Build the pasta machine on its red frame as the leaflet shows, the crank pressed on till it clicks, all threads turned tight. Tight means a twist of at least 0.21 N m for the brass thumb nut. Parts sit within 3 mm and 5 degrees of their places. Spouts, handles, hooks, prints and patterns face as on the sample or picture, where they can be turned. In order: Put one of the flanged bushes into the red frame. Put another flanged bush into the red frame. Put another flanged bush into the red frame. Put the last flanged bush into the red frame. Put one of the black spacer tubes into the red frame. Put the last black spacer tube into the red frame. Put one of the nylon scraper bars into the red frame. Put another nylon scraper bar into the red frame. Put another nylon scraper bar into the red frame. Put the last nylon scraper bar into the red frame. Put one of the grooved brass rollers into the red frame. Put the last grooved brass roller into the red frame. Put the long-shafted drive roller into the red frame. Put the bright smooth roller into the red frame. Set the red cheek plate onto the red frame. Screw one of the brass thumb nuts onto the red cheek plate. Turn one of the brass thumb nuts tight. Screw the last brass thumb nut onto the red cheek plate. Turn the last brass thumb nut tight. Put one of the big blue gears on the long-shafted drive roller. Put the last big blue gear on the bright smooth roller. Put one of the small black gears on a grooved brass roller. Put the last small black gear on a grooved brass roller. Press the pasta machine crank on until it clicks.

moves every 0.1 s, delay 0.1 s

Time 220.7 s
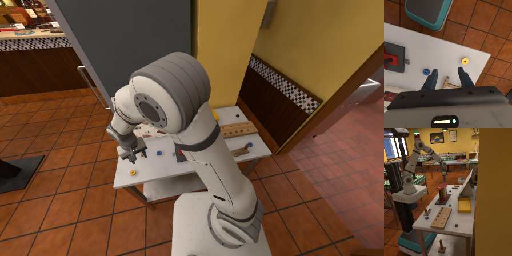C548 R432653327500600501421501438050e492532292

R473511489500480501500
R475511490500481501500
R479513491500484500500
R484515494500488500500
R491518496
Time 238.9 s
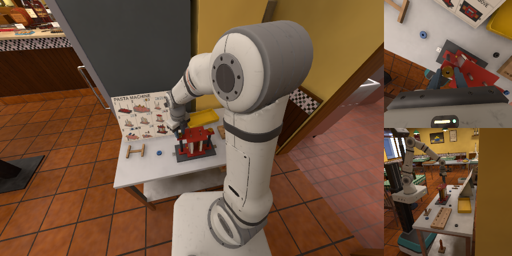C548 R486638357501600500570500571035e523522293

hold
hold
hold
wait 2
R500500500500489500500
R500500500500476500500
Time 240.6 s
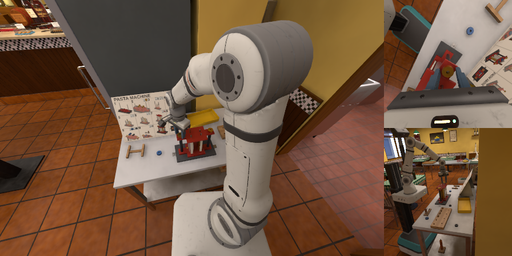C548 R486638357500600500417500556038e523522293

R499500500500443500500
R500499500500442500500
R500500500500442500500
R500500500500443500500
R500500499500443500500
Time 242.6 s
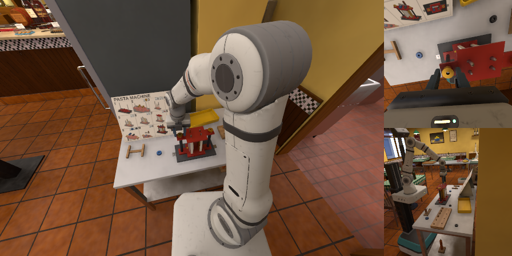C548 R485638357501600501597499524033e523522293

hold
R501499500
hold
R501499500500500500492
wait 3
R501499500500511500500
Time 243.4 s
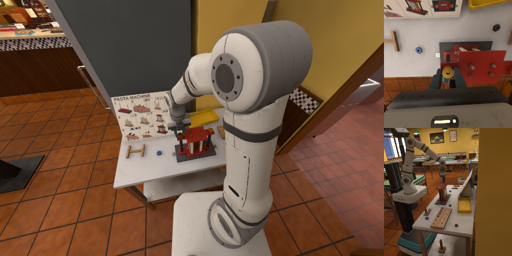C548 R485638357500600501596499529028e523522293

R501499500500524500500
R501499500500540500500
R501500500500551500500
R501500500500556500500
R500500500500557500500
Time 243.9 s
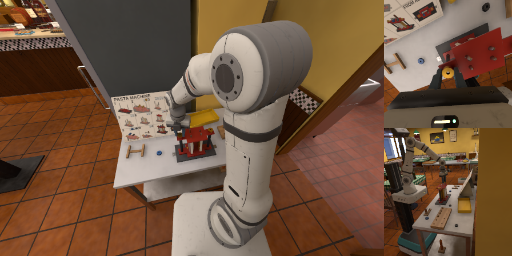C548 R486638357500600500598500481028e523522293

R500500500500557500500
R500500500500557500500
R500500500500557500500
R500500501500558500500
R500500501500558500500
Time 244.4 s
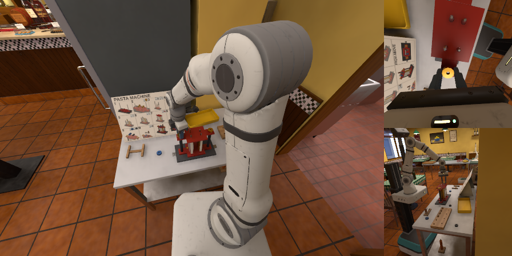C548 R486638357500600500528500404028e523522293

R500500501500557499500
R500500501500557499500
R500500501501557500500
R500500501501557500500
R500500502501557500500
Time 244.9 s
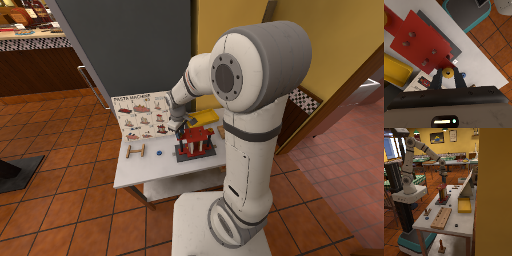C548 R486638357501600500443500418027e523522293

R500500502500558500500
R500500502500558500500
R500500502501557500500
R501500502501557500500
R501500502500557499500
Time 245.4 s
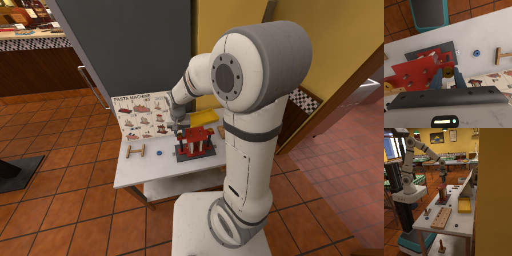C548 R485638357500600500400500503027e523522293

R501500502500557499500
R501500502501557499500
R501500502501558499500
R501500502500558500500
R501500501500557500500
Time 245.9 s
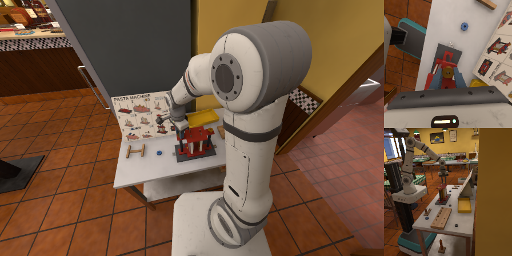C548 R485638357500600500448500586027e523522293

R502500501500557499500
R502500501500557499500
R502500501500557499500
R502500501500554499511
R501500501500537499500
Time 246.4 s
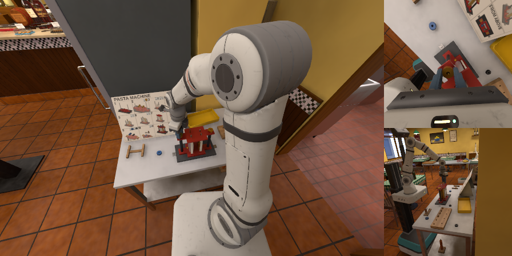C548 R485638357500600500552500585027e523522293

R501500500500518499500
hold
hold
hold
hold
hold
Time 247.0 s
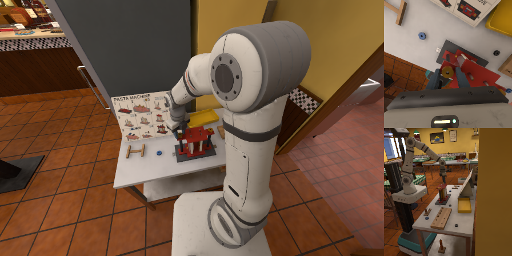C548 R486638357501600500571499570038e522522293

hold
R500500500500489500500
R500500500500476500500
R500500500500461501500
R500499500500450501500
R500499500500444500500
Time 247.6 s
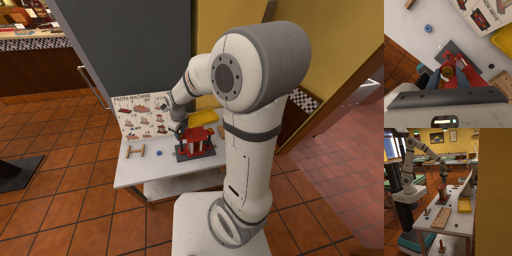C548 R485638357500600500531500595038e523522293

R500500500500443500500
R500500500500443500500
R501500500500443500500
R500500500500443500500
R500500500500443500500
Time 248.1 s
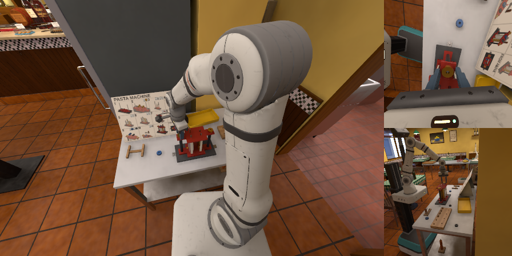C548 R486638357500600501445500583038e523522293

R500500500500443500500
R500499500500442500500
R500499500500442500500
R500500500500443500500
R500500500500443500500
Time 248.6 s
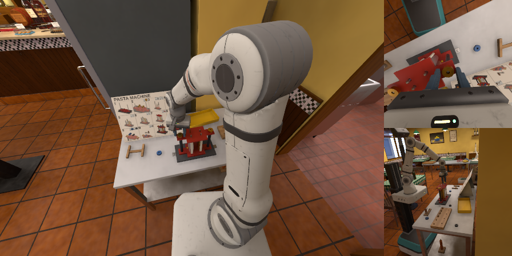C548 R486638357500600501401500489038e523522293

R500500500500443500500
R500500500500443500500
R500500500500443500500
R500500500500443499500
R500500500500442499500
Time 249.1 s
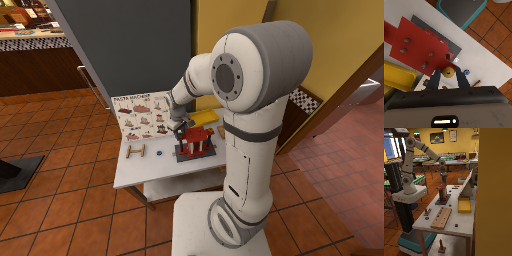C548 R485638357500600501455501411038e523522293

R500500500500442500500
R500500500500443500500
R501499500500443500500
R500499500500443500500
R500500500500443500500
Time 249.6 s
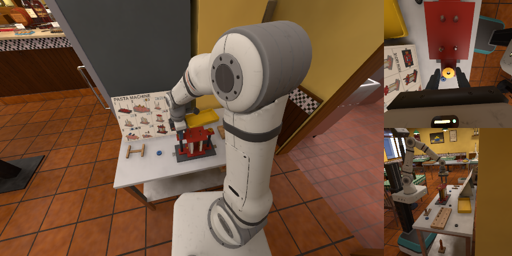C548 R486638357500600501550501414038e523522293

R500500500500443500500
R500500499500442500500
R500500500500443500500
R500500500500443500500
R500500500500446500483
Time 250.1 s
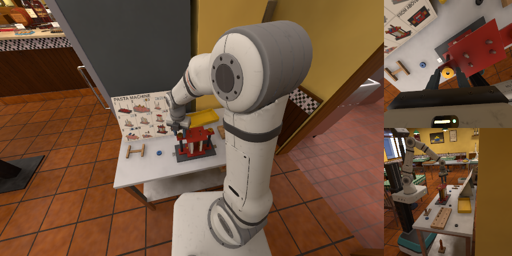C548 R485638357500600501599500485038e523522293

R500500500500463500500
R500499500500483500500
R500499500500495500500
hold
hold
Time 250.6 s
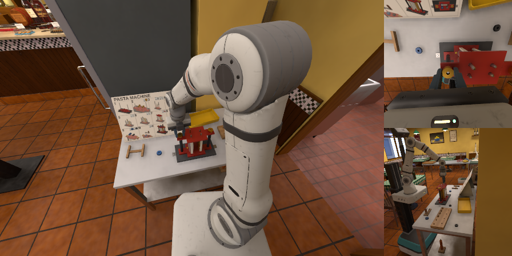C548 R485638357500600501596499529027e523522293

R501499500500501500493
R501499500500500500504
R501499500500500500500
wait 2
R501499500500511500500
R501499500500524500500
R501500500500540500500
